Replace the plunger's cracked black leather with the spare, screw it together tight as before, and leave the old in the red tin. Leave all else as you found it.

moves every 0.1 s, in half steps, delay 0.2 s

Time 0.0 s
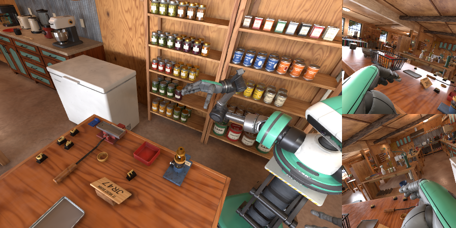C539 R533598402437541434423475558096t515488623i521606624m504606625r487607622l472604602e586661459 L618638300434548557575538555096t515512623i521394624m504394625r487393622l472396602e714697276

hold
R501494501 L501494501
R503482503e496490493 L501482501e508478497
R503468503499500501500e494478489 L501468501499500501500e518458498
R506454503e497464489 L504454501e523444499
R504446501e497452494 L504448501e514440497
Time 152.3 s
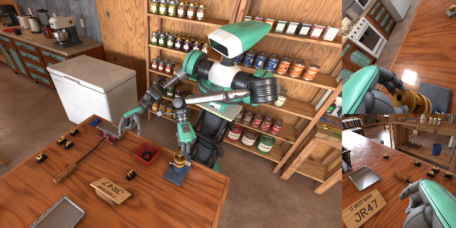C539 R460645391500578438400500501048t515503625i515590626m507543574r490541566l479540559e487651495 L523656380500600500468500595019t514470624i524434625m505437624r490459559l479460553e595578387

L497496503500616500500e601508468
L497496503500614500500t507467486i497519493m501514494r499499499l500499499
L497496503500610500500t507464483i496521492m501516492r500499499e579522480
L497496503499600501500
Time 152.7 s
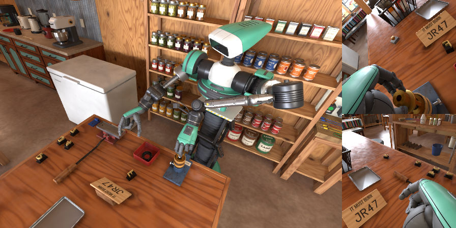C539 R460644391500578438400500501048t515503625i515590626m507543574r490541566l479540559e487651495 L523657380500600500547500589019t513470624i524435625m505437625r490458557l478459552e614577380

L497496503499590501500t507464483
L497496506500582500500e528548482
L497498506500580500500e519578477
L499498504500580500500e508596477
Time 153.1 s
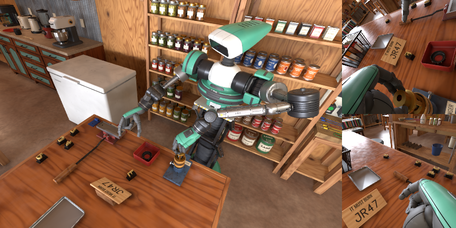C539 R460645391500578438400500501048t515503625i515590626m507543574r490541566l479540559e487651495 L523657379500600500594500535019t514470624i523435625m506437625r490457556l478458551e627582377

Re501502499 L500498506500584500500e488598483
L500500506501596499500
L500500506501606499500t505468486i498519493m499514494r500499499
L502502507501614499500t505470488i498518494m499513495
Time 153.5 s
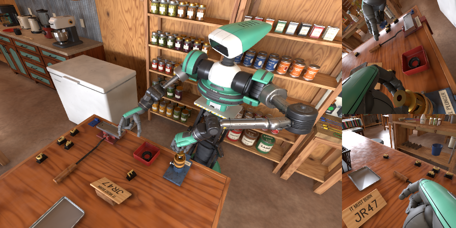C539 R460645391500578438400500501048t515503625i515590626m507543574r490541566l479540559e487651495 L523656379500600499598500479019t515470624i523434625m506437625r490457556l478458551e629599373

L504502507499618499500t506467485i498519493m499514494
L504502507499620499500t506463483i498521492m500515493e386510528
L504502507499618499500e380492538
L504502507498618496500i497521492e377486552
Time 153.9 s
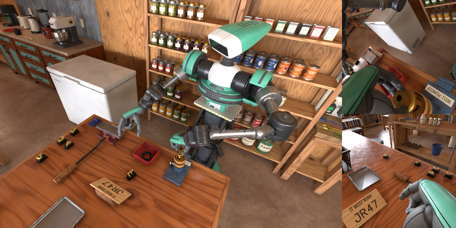C539 R460645391500578438400500501048t515503625i515590626m507543574r490541566l479540559e487651495 L522656379499600500550500413019t514470624i523434625m505438625r490457555l478458551e613608374

L506502505497616497500e387488559
L506500505497604497500e408490557
L506500505497594497500e428470553
L506500503496574496500t508464484i497519493m499514494e449458546
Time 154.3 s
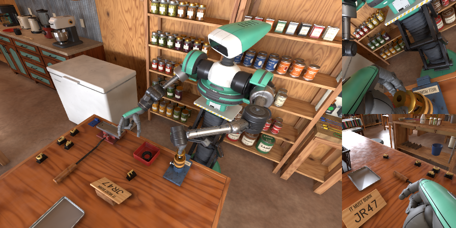C539 R460645391500578438400500501048t515503625i515590626m507543574r490541566l479540559e487651495 L522656380499600501472501404019t513470624i524436625m506438624r490457555l478458551e590607383

Re496496504 L506500503496544499500
hold
R501492501499500501500 L507498498t505464484m500510495
hold
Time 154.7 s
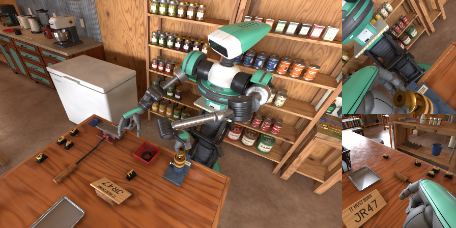C539 R460646391500578438400501501048t515503625i515590626m507543574r490541566l479540559e486652495 L522656380499600501429500430018t516471624i525436625m505440624r490457555l478458551e579601391

Lt503470489i496516495m501507497r500500501
Lt502487496i498507498m500503498r499500500
Lt501500500i501500500m499500500r500500499
Lt501501500i501499500m500499500r500500499
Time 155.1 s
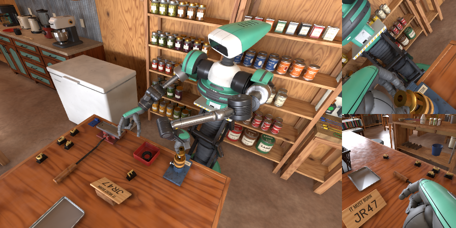C539 R460645391500578438400500501048t515503625i515590626m507543574r490541566l479540559e486650496 L522656380499600501428500431019t516471624i525435625m505440624r490457556l478458551e579600392

Lt501501500i500498500m500498500
Lt501500500i500497500m500497500
Lt501502499i500495500m500495500r500500501
Lt500507499i500491500m501489501r500501503l500501501
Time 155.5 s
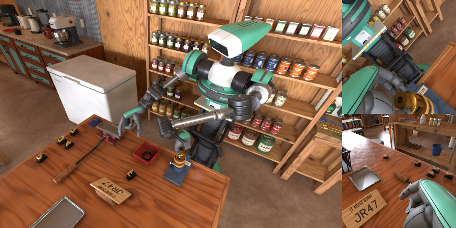C539 R460645391500578437400500501048t515503625i515590626m507543574r490541566l479540559e486650496 L523656380499600501428500431025t515476625i525434625m505439624r490457555l478458551e579600391

Lt500508499i499494500m501490501r500503505l501502505
Lt499504500m501493501r500501505l501503505
L500500500499496499500t499500500r500501503l501502505
L500500500499462499500i499500500r500500502l500501504
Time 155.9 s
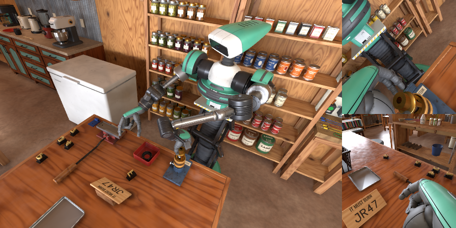C539 R460645391500578437400500501048t515503625i515590626m507543574r490541566l479540559e486650496 L523656380499600500428500431041t516482624i525426625m505428625r490459559l478460554e579600391

L500500500500420500500r500500502l500500503
L503500497501392501500r500500502
L503500497501384501500r500500502l500500501e600488437
L501498499501382501500r500500502
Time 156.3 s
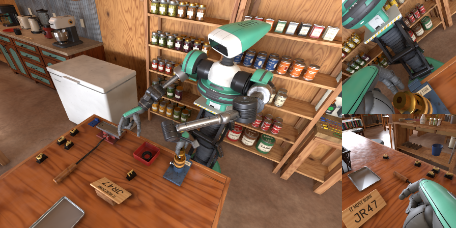C539 R460645391500578437400500501048t515503625i515590626m507543574r490541566l479540559e486650496 L523656380500600499456499410041t515481624i524426625m506426625r490459563l478461558e583601388

L500496500501380501500r500500502e617476454
L500494500502380504500
L500496500500382503500r500501501e613462479
L500498500500384503500e593450494
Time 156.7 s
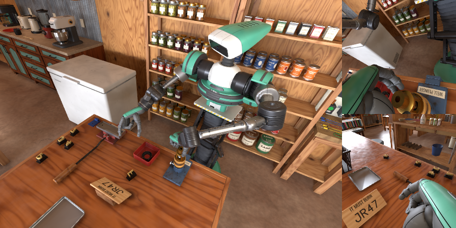C539 R460645391500578437400500501048t515503625i515590626m507543574r490541566l479540559e486651495 L523657380501600499535499406040t515481624i524426625m506426625r490459565l478461559e604598377

L499496501502386504500
L500498503502396504500e546412524
L499496504500406503500
L497494503500414503500
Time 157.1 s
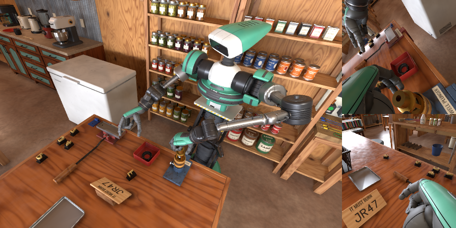C539 R460645391500578437400500501048t515503625i515590626m507543574r490541566l479540559e486650496 L523657380501600500592499460040t515481624i524426625m506426625r490460566l478461559e623588375

L499496504500430503500e456390571
L501496501500444500500e464430554
L501500501501450499500e476464532
L500500500501450501500e480480522
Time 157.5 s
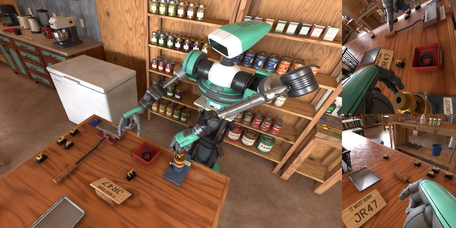C539 R460645391500578437400500501048t515503625i515590626m507543574r490541566l479540559e486650496 L523656380500600500600500510040t515481624i524426625m506426625r490460566l478461559e620566386

L500500500501446501500e482492511
L499500501500428500500e481512494
L499500501500406500500e474534478
L497500500500390500500e459554470
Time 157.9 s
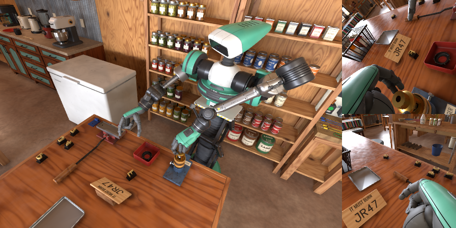C539 R460645391500578437400500501048t515503625i515590626m507543574r490541566l479540559e486651496 L523657380500600500587500549040t515481624i524426625m506426625r490460566l478461559e616561391

L499498499501384501500e436552484
L499500499501382501500
L499500501503382500500
L499502504501382499500e417558510
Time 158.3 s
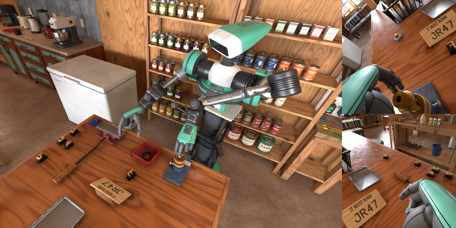C539 R460645391499578438400500501048t515503625i515590626m507543574r490541566l479540559e486650496 L523656380499600500531500595040t515481624i524426625m506426625r490460566l478461559e608569387

L502502504501382499500
L504506501504382498500
L503502500503382500500e433544528
L503502503503382500500
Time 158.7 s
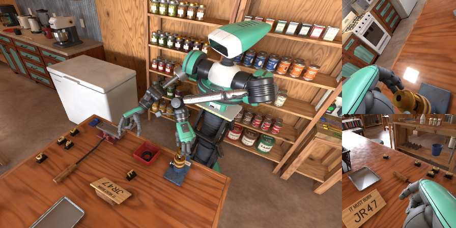C539 R460645391500578437400500501048t515503625i515590626m507543574r490541566l479540559e486651496 L523656380499600499452500588040t515481624i524426625m506426625r490460566l478461559e592578389

L500500503501388499500e449546526
L500502503501424499500
L500500500500468500500
hold
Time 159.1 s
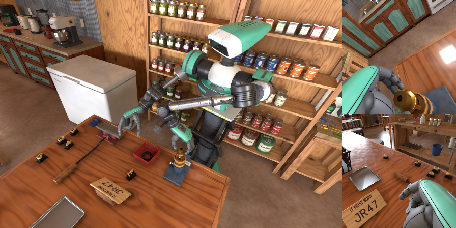C539 R460645391499578437400500501048t515503625i515590626m507543574r490541566l479540559e486650496 L523656380500600500404500527040t515481624i524426625m506426625r490460566l478461559e580588394

hold
hold
Lt500496500i500505500m501505500
Lt500490500i500511500m501511500
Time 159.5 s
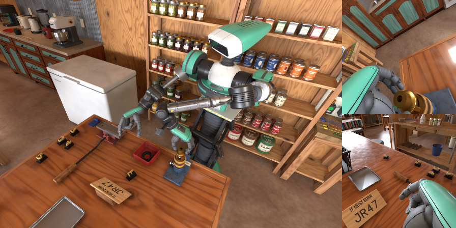C539 R460645391500578437400500501048t515503625i515590626m507543574r490541566l479540559e486650496 L523656380500600500402500521040t515481624i524426625m506426625r490460566l478461559e578590395

Lt500489500i500512500m500512500
Lt500490501i500506500m500505500
Lt501498500i499504499m500502499
Lt502482494i498510496m499509495r500499498l501499499
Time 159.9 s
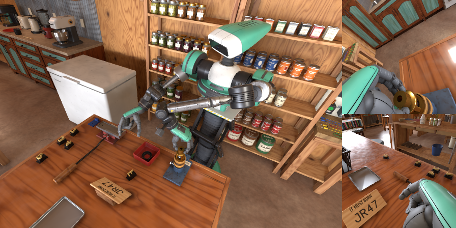C539 R460645391500578437400500501048t515503625i515590626m507543574r490541566l479540559e486650496 L523656380500600500402500521024t515474624i524434626m506435626r490460566l478461559e578590395

Lt503469486i497518493m499515492r500500497l501499497
Lt504465484i497520492m499517492r500500497
L500498500500520500500t504464484i497522492m500518493r500500497l501500498
L500498500500562500500r500500497l500500498
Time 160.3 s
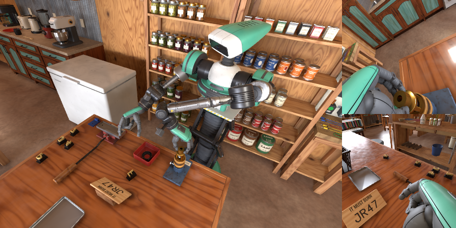C539 R460645391500578437400500501048t515503625i515590626m507543574r490541566l479540559e486650496 L523656380500600500402500521021t515471624i524435625m506437624r490460563l479460557e578590395

L500498500499600501500m499518492r500500497l500500498e540452483
L499500499499616501500r500500497l500500498
L497500500500618500500
L497498500500618500500r500499497l500499498e576476459
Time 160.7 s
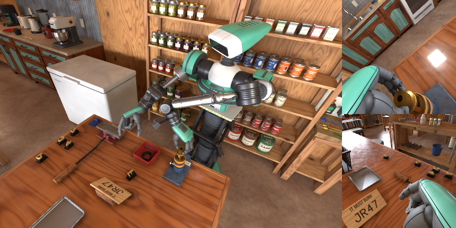C539 R460645391500578437400500501048t515503625i515590626m507543574r490541566l479540559e486650496 L523656380500600500416500555020t515471624i524435625m507437625r490460560l479460555e582585393

L499498501500618500500
L499498501499618501500
L497498503500616500500t504465484r499499499l500499499e596492464
L497498503500616500500
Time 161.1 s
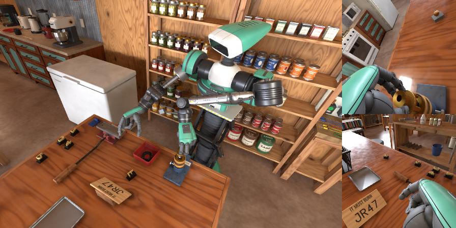C539 R460645391500578437400500500048t515503625i515590626m507543574r490541566l479540559e486650496 L523657380500600500494500600019t515471624i524435625m504438625r490459557l479459552e597579386

L497498503500616500500e598512471
L499498501500614500500i497522492r500498499
L499498501500608500500
L500498503500596500500e553524487
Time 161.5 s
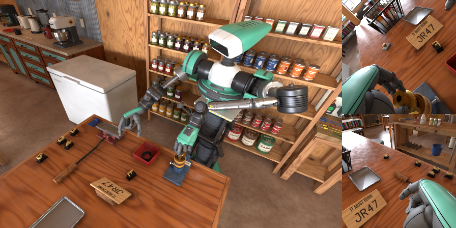C539 R460645391500578438400500501048t515503625i515590626m507543574r490541566l479540559e486650496 L523657380501600500560500580019t514471624i524435625m504438625r490458556l478458551e616579379

L500498503499586501500
L497498503499580501500e524542486
L500498503500580500500e515572481
L501498501500580500500
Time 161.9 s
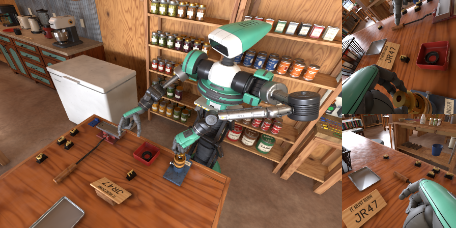C539 R460645391500578437400500501048t515503625i515590626m507543574r490541566l479540559e486650496 L523657380500600500599500517018t513471624i526437625m504438625r490457556l478458551e628584376

L501500501500586500500t506467485i495519493m501517492
L500500503499596499500
L500500503499606499500t505468486m501516492
L502502504499614499500e408532507
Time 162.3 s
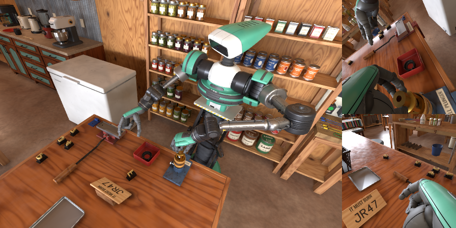C539 R460645391500578438400500501048t515503625i515590626m507543574r490541566l479540559e486651496 L523657380500600500592500460018t513471624i526437625m504438625r490457556l478458551e628598373

L502502504499616499500
L502502504499618499500m501515493
L504502504499618499500t506468487e380506541
R501498501 L504502504499618499500
